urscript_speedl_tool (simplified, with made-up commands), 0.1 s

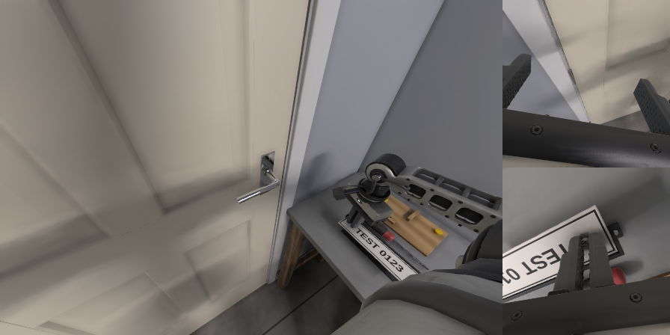R 306 490 311, 1 100 -1, -26 1 96, 8. L -480 38 -115, -23 54 81, 96 28 8, 110. Base. Head -26 41. Camera 1365, 0 66 75, 100 0 0

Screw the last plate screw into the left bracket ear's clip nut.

right: speedl(in_tool([-0.002, -0.004, 0.000, 0.02, -0.01, 2.09]), a=5)
right: rq_move(255)
left: speedl(in_tool([0.000, 0.000, 0.000, 0.00, 0.00, 0.00]), a=5)
left: rq_move(0)
set_base([0.000, 0.000, 0.00])
set_head([0.00, 0.00])
